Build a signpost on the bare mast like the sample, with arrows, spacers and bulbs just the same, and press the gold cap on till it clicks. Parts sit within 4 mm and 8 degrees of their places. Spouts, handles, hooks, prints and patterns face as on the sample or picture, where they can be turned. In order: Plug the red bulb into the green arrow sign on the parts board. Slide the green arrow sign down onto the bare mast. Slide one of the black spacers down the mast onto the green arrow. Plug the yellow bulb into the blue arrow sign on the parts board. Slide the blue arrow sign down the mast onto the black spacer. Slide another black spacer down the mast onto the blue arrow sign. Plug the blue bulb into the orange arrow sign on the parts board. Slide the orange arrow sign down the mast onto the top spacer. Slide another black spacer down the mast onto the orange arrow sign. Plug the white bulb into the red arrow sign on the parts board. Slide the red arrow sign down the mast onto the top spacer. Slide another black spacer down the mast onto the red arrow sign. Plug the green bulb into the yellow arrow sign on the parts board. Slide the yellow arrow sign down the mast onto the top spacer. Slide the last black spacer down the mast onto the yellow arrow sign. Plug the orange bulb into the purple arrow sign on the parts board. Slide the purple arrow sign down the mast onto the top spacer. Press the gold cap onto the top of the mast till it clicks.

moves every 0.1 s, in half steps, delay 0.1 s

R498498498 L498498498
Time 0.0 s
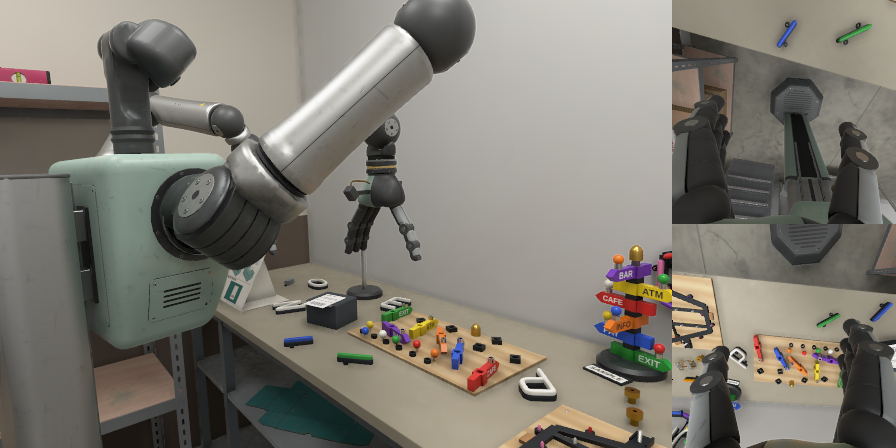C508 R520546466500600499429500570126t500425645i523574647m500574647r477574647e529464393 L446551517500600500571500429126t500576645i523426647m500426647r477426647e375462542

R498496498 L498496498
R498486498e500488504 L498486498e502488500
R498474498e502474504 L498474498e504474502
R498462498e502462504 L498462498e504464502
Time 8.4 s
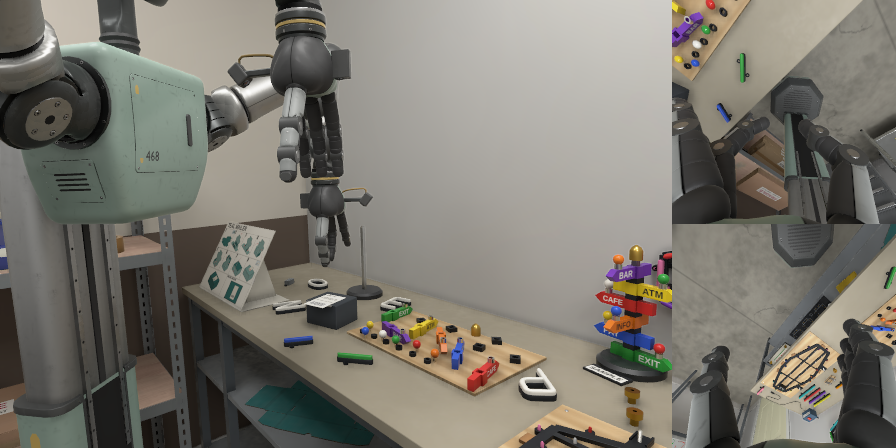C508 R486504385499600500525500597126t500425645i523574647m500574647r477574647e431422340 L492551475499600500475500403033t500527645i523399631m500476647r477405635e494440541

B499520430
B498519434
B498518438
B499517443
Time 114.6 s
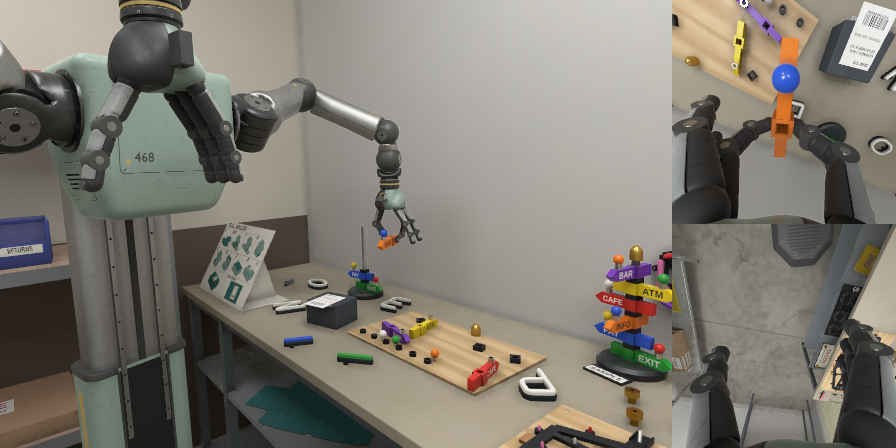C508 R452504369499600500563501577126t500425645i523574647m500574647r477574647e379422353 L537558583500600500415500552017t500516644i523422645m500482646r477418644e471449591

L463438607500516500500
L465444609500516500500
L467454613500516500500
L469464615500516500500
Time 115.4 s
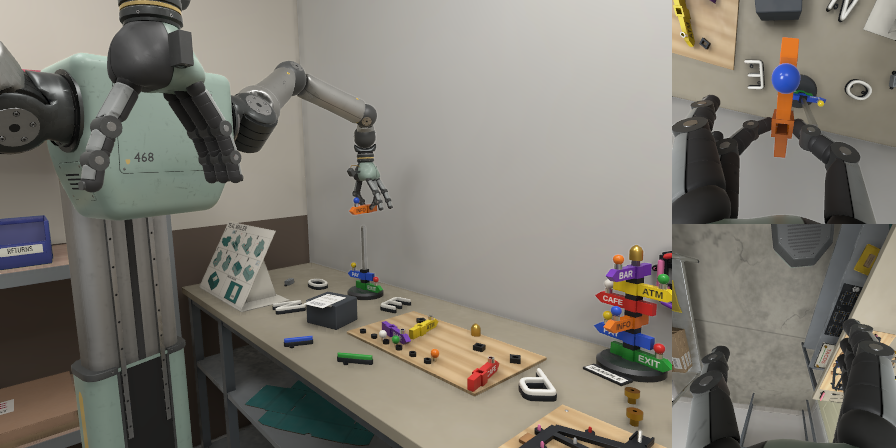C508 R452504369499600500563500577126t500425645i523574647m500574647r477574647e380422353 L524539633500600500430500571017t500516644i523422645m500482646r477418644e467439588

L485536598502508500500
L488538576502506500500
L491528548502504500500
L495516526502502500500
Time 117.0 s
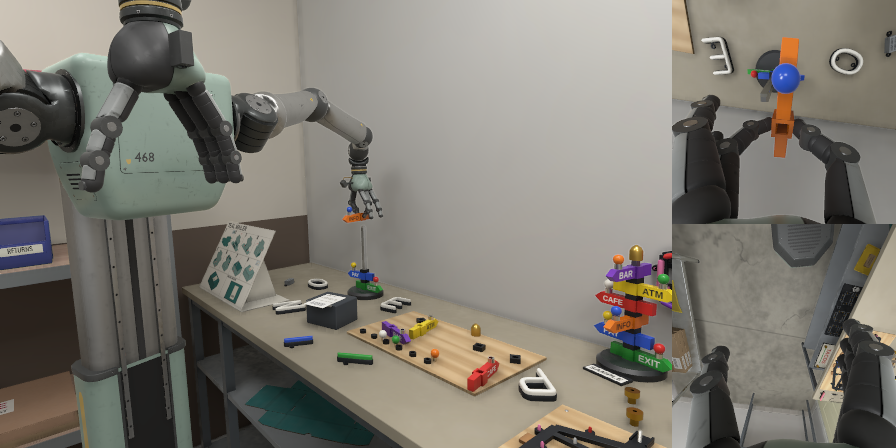C508 R452504369499600500563500577126t500425645i523574647m500574647r477574647e379422353 L520550659500600500436500577017t500516644i523422645m500482646r477418644e481458590

Lt500470483r500501500
L498498496
L500500484500498500500
L499502472500496500500r500503501
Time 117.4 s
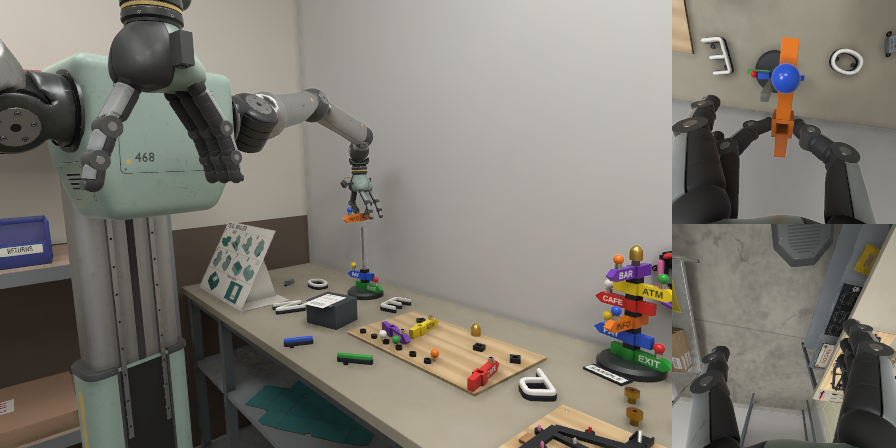C508 R452504369499600500563501577126t500425645i523574647m500574647r477574647e380422353 L520550659500600500436500577017t500516644i523422645m500482646r477420644e481458590

L501504462498496500500
L503506462498496500500
L503514472
L500522486
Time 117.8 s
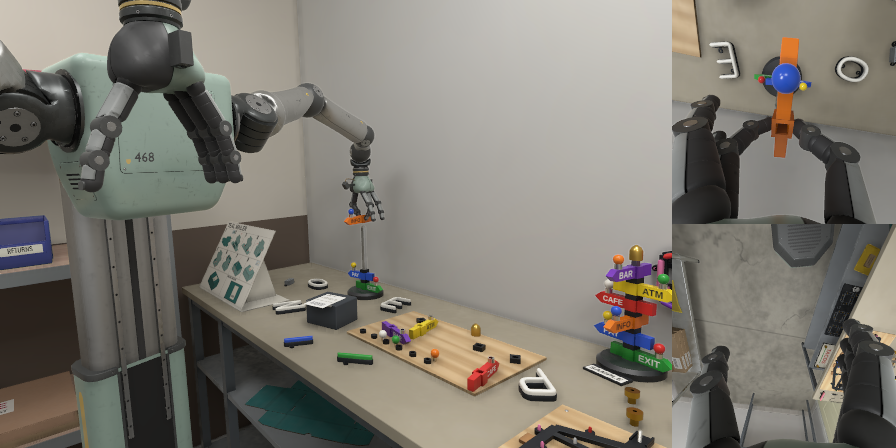C508 R452504369499600500563500577126t500425645i523574647m500574647r477574647e379422353 L521551652500600500434500575017t500516644i523422645m500482646r477422645e477454590

L498526494
L496522500
L498512498
hold
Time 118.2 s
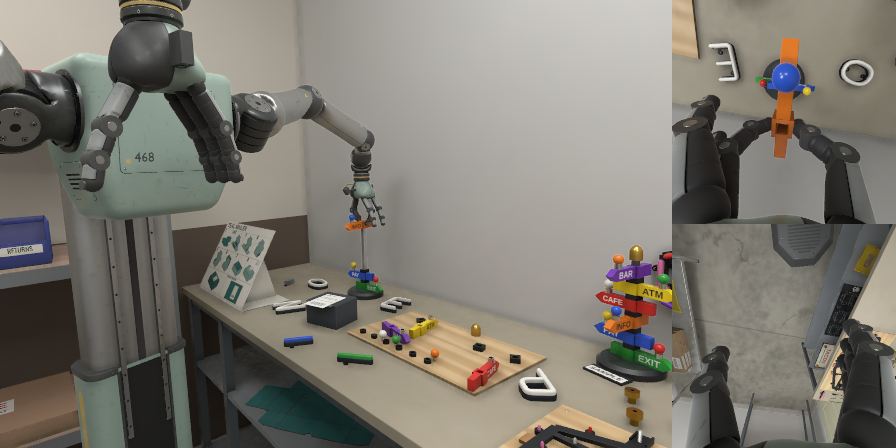C508 R452504369499600500563501577126t500425645i523574647m500574647r477574647e380422353 L521556651499600500434500575017t500516644i523422645m500482646r477422645e477456591

hold
hold
L498508498502500496500t500472485i500501500m500545469
L496522498504498494500t500477489m500539476r500501501
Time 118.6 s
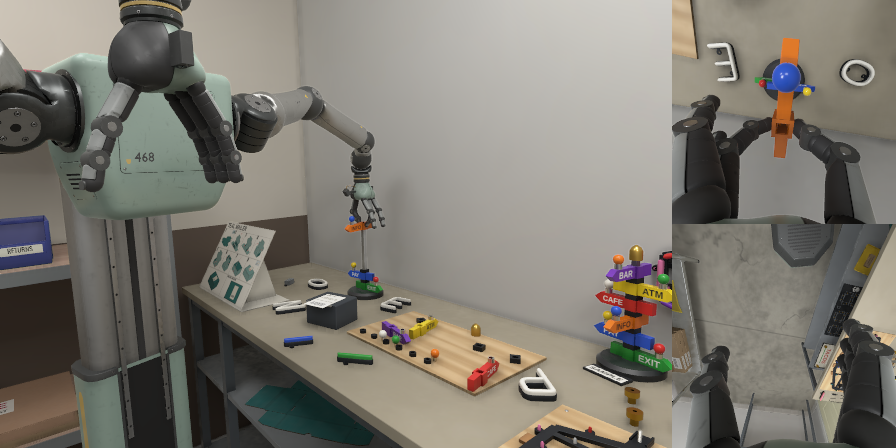C508 R452504369499600500563501577126t500425645i523574647m500574647r477574647e380422353 L521557651499600500434500575017t500516644i523422645m500482646r477422645e477456591

L494528496510500488500t500483493m500532483
L494532496515500482500t500486495m500527487r500501500
L492536494519500477500t500487496m500524489
L492538494523500473500t500488496m500521491
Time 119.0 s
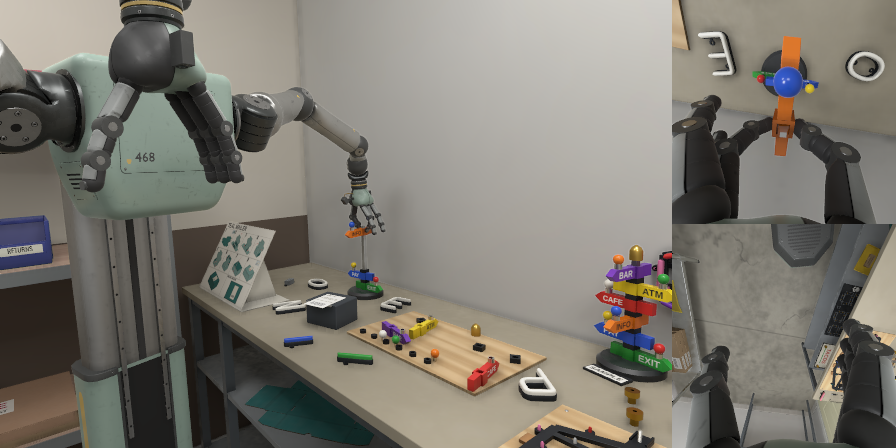C508 R452504369499600500563501577126t500425645i523574647m500574647r477574647e380422353 L521563651508599507433500575018t500518645i523423645m500482646r477423646e467456594

L492542494523500471500t500489496m500520492r500499500
L492544494525500471500t500490497m500518493
L492544494525500471500m500517493
L492544494523500471500t500491497m500516494
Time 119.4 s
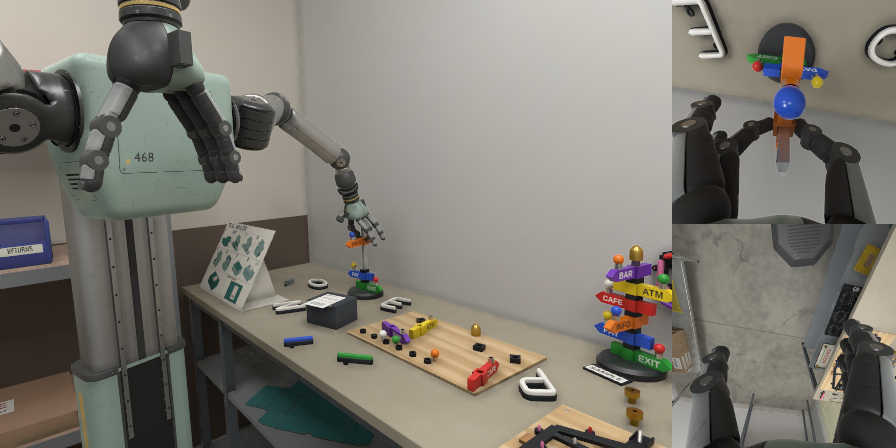C508 R451504369499600500563500577126t500425645i523574647m500574647r477574647e380422353 L521572650528593525433500575018t500519645i523423645m500483646r477423645e450460597

L492540494521500473500
L492538496519500477500i500499500m500515494
L494540496516500484500
L494544496510500490500
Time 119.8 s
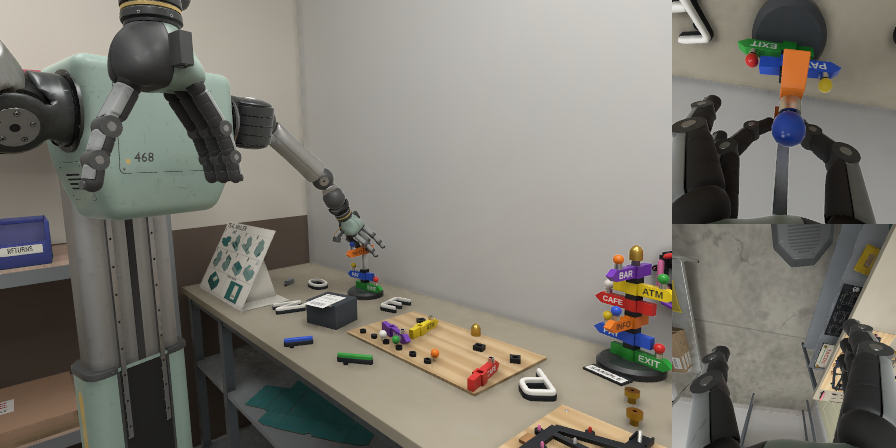C508 R452504369499600500563500577126t500425645i523574647m500574647r477574647e380422353 L521580650544581539433501575019t500519645i523423645m500483646r477423646e439468598

L496548496t500491497
L496550496502502498500
L496538496
L496524496
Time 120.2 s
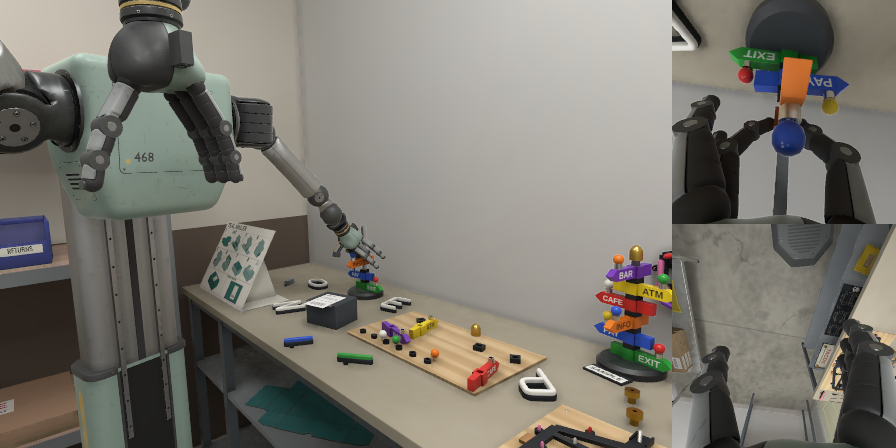C508 R452504369499600500563501577126t500425645i523574647m500574647r477574647e380422353 L521590650548577542433501575019t500519645i523422645m500483646r477423646e439478599

L496512496
Lm500514495
hold
L496500498
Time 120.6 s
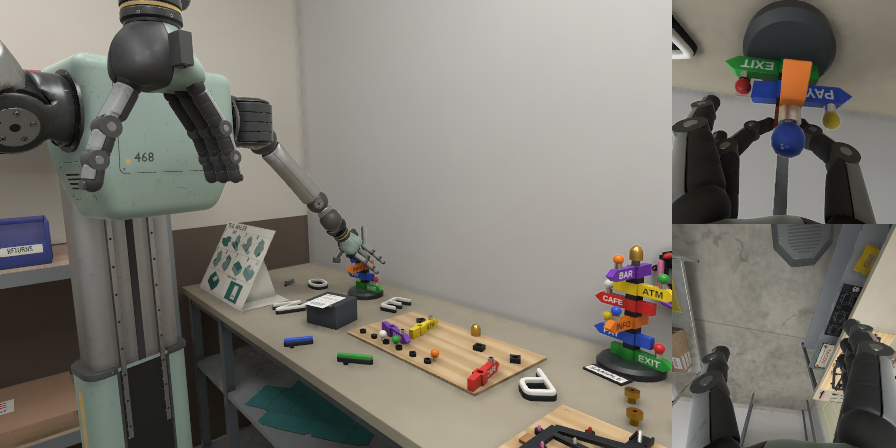C508 R452504369499600500563500577126t500425645i523574647m500574647r477574647e380422353 L521594650549576543434501575019t500519645i523422645m500483646r477423646e440481599

Lt500493498m500510497
L498498496t500498499m500504499
L500498496t500501500m500499500
hold
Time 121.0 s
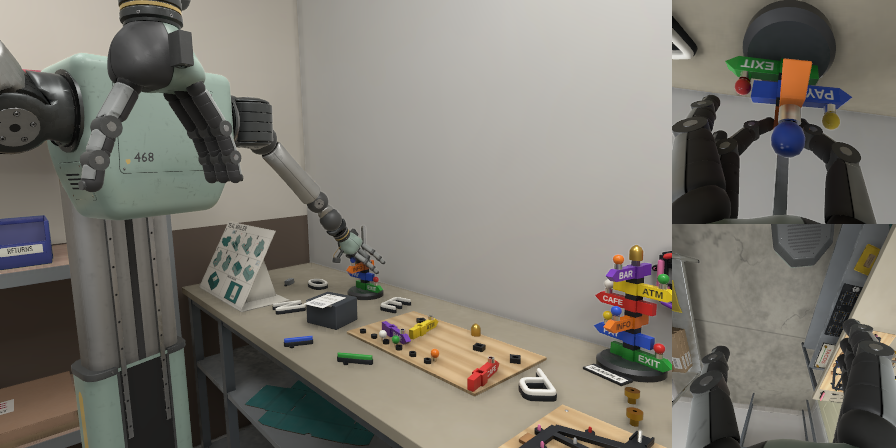C508 R452504369499600500563501577126t500425645i523574647m500574647r477574647e380422353 L521594650549576542434501575020t500520646i523422645m500483646r477423646e440480599

Lm500499500
Lt500500499m500499500
Lt500502500m500497500
Lt500507499i500492496m500493500r500492496
L498494498t500507499i500486492r500486492
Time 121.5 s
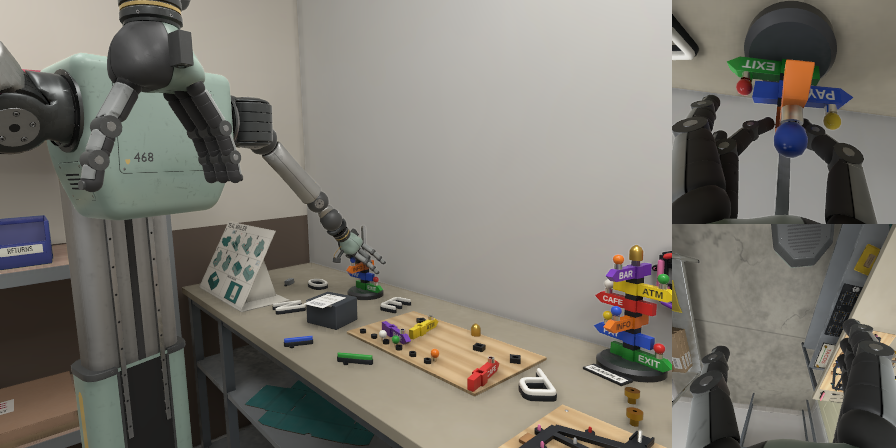C508 R452504369499600500563501577126t500425645i523574647m500574647r477574647e380422353 L521594650549577542434501575024t500523646i523422645m500481646r477423646e440480599

L492482498i500481488r500481488
L484468494t500502499i500487491r500485490
L474450485t500499500i500489492m500499500r500489492
L463438473i500493495r500493494e482428495
